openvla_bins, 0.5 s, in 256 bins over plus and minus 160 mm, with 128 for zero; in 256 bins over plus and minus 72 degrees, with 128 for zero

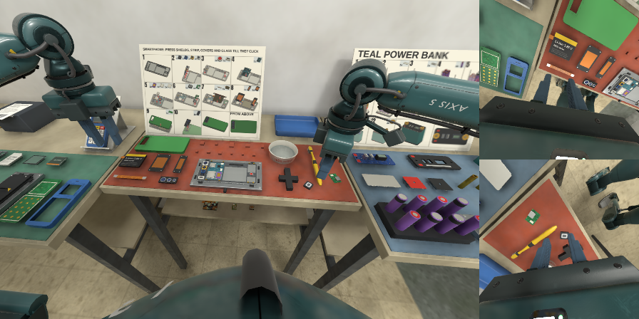R 208 22 442, 0 74 68, -45 60 -66, 33. L -320 -48 435, 1 74 67, 99 -8 8, 31. Base. Camera 384, 0 -73 -68

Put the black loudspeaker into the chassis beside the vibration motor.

113 142 142 128 148 146 77 107 123 126 128 139 139 73 128 128 128
